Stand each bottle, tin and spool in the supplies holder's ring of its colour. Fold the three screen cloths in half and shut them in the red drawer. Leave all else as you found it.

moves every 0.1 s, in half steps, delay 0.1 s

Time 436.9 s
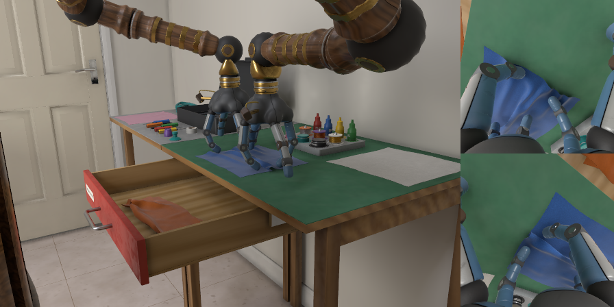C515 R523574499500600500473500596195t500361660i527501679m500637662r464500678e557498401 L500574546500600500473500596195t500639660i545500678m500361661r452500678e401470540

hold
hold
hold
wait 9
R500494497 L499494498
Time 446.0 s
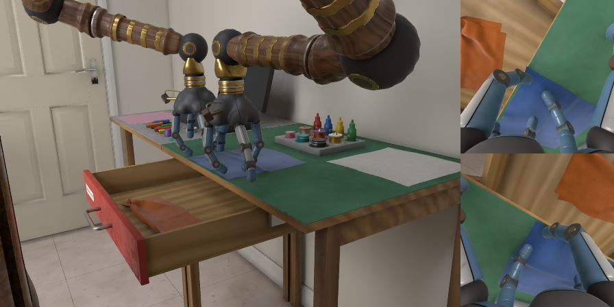C515 R501572488500600500473500596195t500361660i527500679m500637662r472500679e555504398 L476572533500600500473500596195t500639660i527500679m500361661r473500679e377468535

hold
hold
Ri503500500m500493505r498500500
Rm500492506
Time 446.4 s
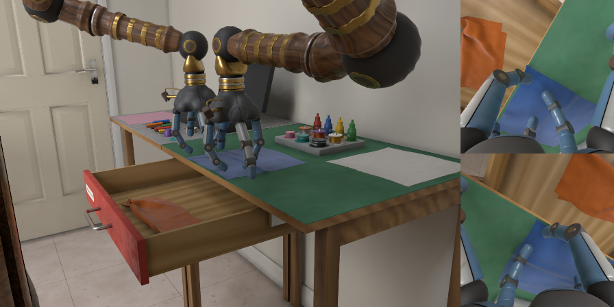C515 R502571488500600500473500596195t500361660i527500679m500637662r472500679e555504398 L476571533500600500473500596195t500639660i527500679m500361661r473500679e377467536

Rm500489507
Rm500489507
Rm500488506
Rm500488506
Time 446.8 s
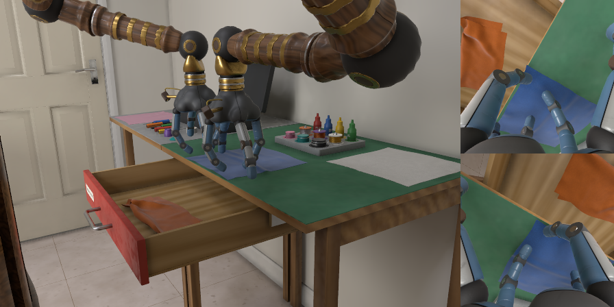C515 R502571488500600500473500596195t500361660i529500679m500626669r471500679e555504398 L476571533500600500473500596195t500639660i527500679m500361661r473500679e377467536

Rm500488505
Rm500488505
Rm500488504
Rm500488504
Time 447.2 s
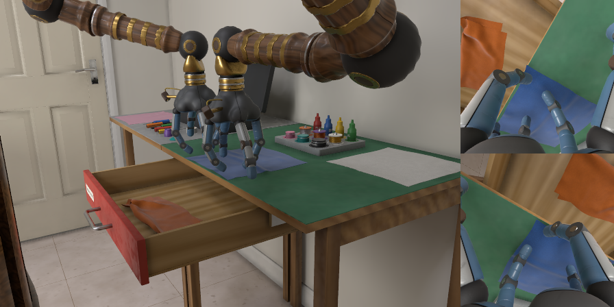C515 R502571488500600500473500596195t500361660i530500679m500612676r471500679e555504398 L476571533500600500473500596195t500639660i527500679m500361661r473500679e377467536

Rm500488504
Rm500487503
Rm500487503 Li503500500m500508506r498500500
Rm500487502 Lm500510507
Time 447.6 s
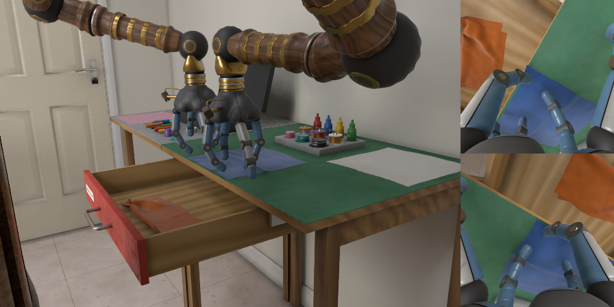C515 R502571488500600500473500596195t500361660i530500679m500597681r471500679e555504398 L476571533500600500473500596195t500639660i527500679m500361661r473500679e377467536

Rm500487502 Lm500511507
Rm500487501 Lm500511507
Rm500487501 Lm500512506
Rm500487500 Lm500512506
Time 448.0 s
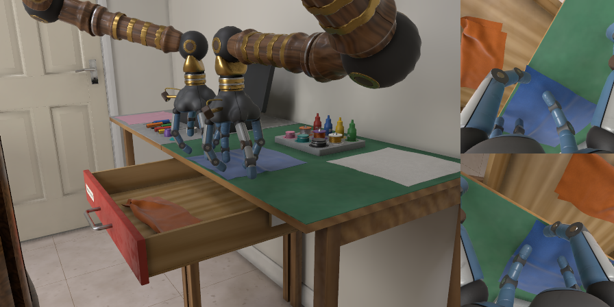C515 R502571488500600500473500596195t500361660i530500679m500579683r471500679e555504398 L476571533500600500473500596195t500639660i530500679m500375671r471500679e377467536

Rm500487500 Lm500512505
Rm500487499 Lm500512505
Rm500488499 Lm500512504
Rm500488499 Lm500512504
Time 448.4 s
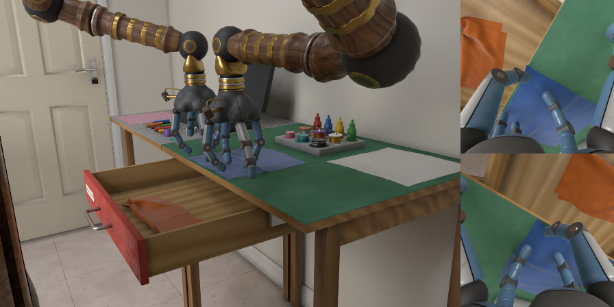C515 R502571488500600500473500596184t500361660i530500679m500565683r471500679e555504398 L476571533500600500473500596195t500639660i530500679m500388676r471500679e377467536

Rm500488498 Lm500512504
Rm500488498 Lm500513503
Rm500488497 Lm500513503
R500498497m500490498 Lm500513502
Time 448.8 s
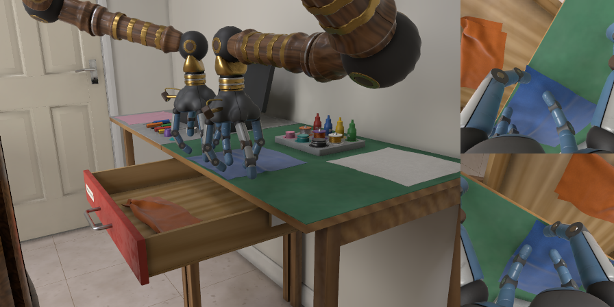C515 R502571488500600500473500596169t500361660i530500679m500550681r471500679e555504398 L476571533500600500473500596195t500639660i530500679m500403681r471500679e377467536

L502496499m500513502
R502498499m500497499 Lm500513501
R506496501 L504496499m500513501
R508496501 L507496502m500513500
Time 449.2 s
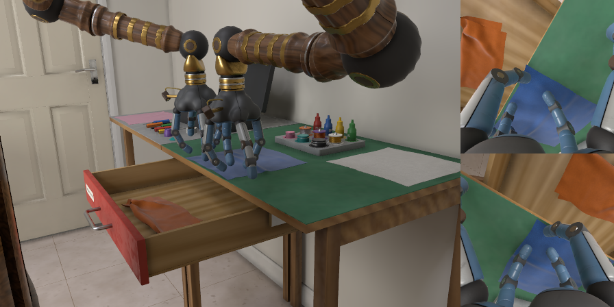C515 R502571488500600500473500596159t500361660i530500679m500540679r471500679e555504398 L477570533500600500473500596195t500639660i530500679m500421684r471500679e377467536

R511496504 L511496504m500513500
R512496505 L511496504m500513499
R512496505 L512496505m500512499
R514496504 L515496506m500512499
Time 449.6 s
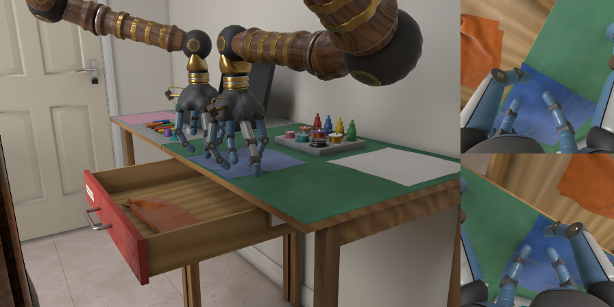C515 R504570489500600500473500596159t500361660i530500679m500540679r471500679e556503398 L479570534500600500473500596184t500639660i530500679m500435683r471500679e379467536

R515496506 L515496506m500512498
R515496506 L515496506m500512498
R515498506 L514496507m500512497
R517498504 L514496507m500510497
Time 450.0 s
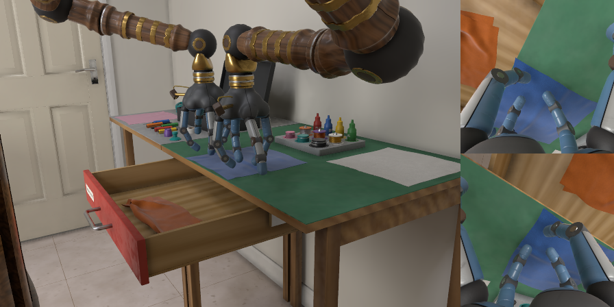C515 R507570491500600500473500596159t500361660i530500679m500540679r471500679e556502399 L482570536500600500473500596169t500639660i530500679m500450681r471500679e382467537

R517498504 L515496506
R515496506 L515498506m500503499
R516498507 L515498506
R516498507 L515498506
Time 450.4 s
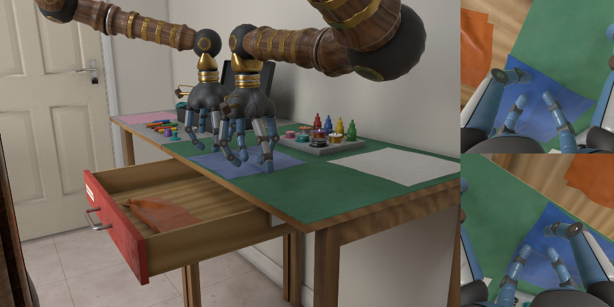C515 R511570492500600500473500596159t500361660i530500679m500540679r471500679e557501399 L485569538500600500473500596160t500639660i530500679m500459679r471500679e385468538

R515498506 L516498507
R515500506 L515498509
R515502506 L514498507
R515500506e501490507 L514498507
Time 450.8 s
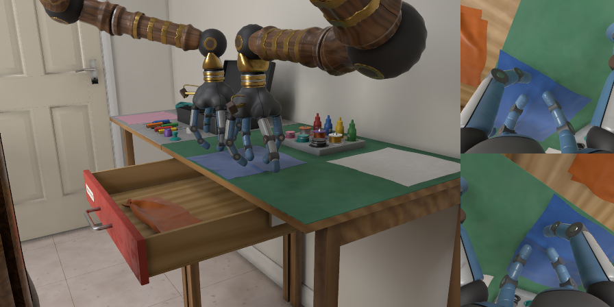C515 R515570495500600500473500596159t500361660i530500679m500540679r471500679e557500399 L489570540500600500473500596160t500639660i530500679m500460679r471500679e389468538

R512500505e501490507 L514500507
R514502504e499494506 L515500506
R514502504 L514500504
R514500504 L512498505
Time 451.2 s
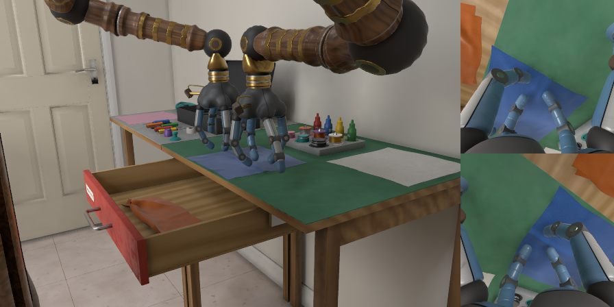C515 R518570496500600500473500596159t500361660i530500679m500540679r471500679e558499400 L492570542500600500473500596160t500639660i530500679m500460679r471500679e392469539

R508500504 L508498504
R507502502 L507498502
R506500501 L506498501
R504500499 L503498500
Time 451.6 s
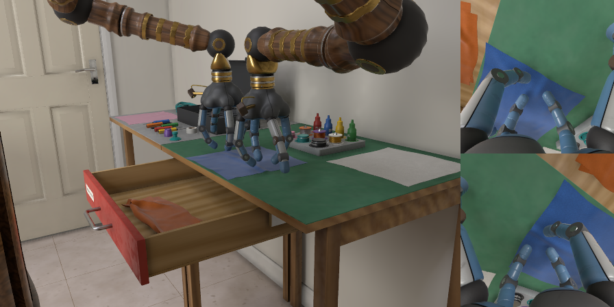C515 R520571497500600500473500596159t500361660i530500679m500540679r471500679e558499400 L494570543500600500473500596160t500639660i530500679m500460679r471500679e394469539

R502498499 L502498499
hold
hold
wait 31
R500502497
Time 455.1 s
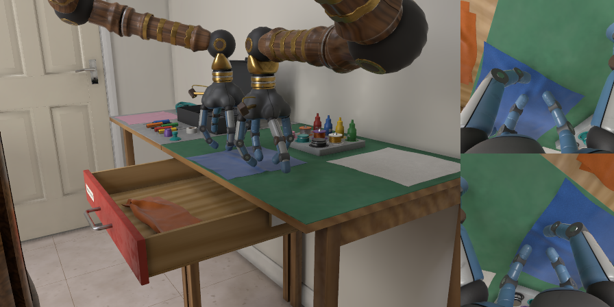C515 R521571498500600500473500596159t500361660i530500679m500540679r471500679e558499400 L495570543500600500473500596160t500639660i530500679m500460679r471500679e395469539

R500504497
R500506497
R502506499
R502506499
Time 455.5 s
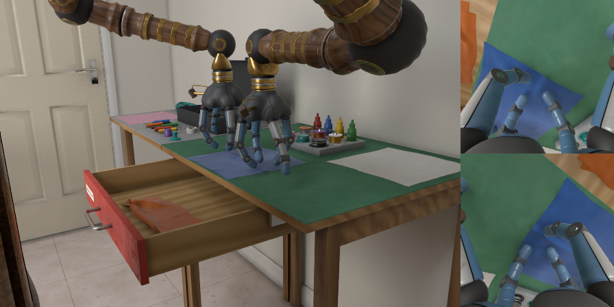C515 R521573498500600500473500596159t500361660i530500679m500540679r471500679e557499400 L495570543500600500473500596160t500639660i530500679m500460679r471500679e395469539

R502506499
R500506497
R500506497
hold
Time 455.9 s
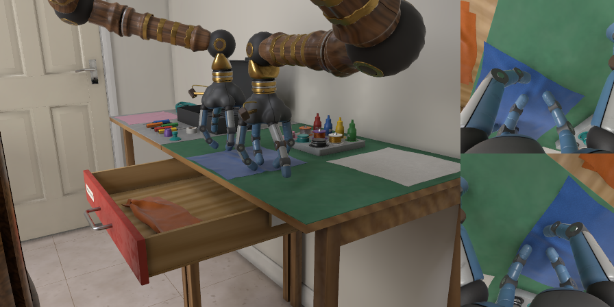C515 R521574498500600500473500596159t500361660i530500679m500540679r471500679e557500400 L495570543500600500473500596160t500639660i530500679m500460679r471500679e395469539

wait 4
Ri495500500m500495501r505500500
hold
Ri495500500m500495501r505500500
Ri495500500m500495501r505500500
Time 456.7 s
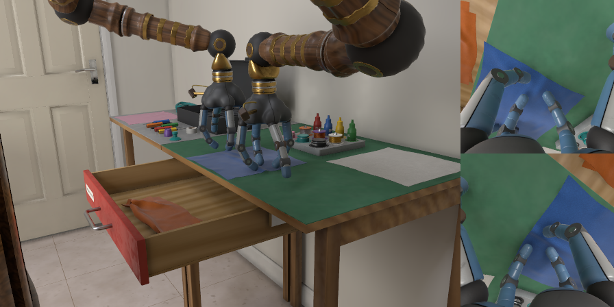C515 R521574498500600500473500596158t500361660i527500679m500538680r474500679e557500400 L495570543500600500473500596160t500639660i530500679m500460679r471500679e395469539

Ri495500500m500495501r505500500
Ri495500500m500495501r505500500
Ri495500500m500495501r505500500
Ri495500500r505500500
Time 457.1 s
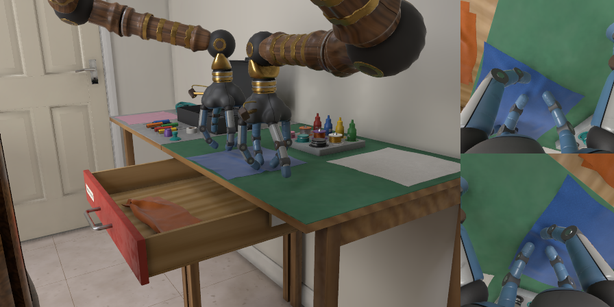C515 R521574499500600501473499596156t500361660i522500679m500537681r479500679e557500400 L495570543500600500473500596160t500639660i530500679m500460679r471500679e395469539

Ri495500500m500495500r505500500
Ri495500500m499495500r505500499
Ri494500499r506500498
Ri493500498m499495500r507500498
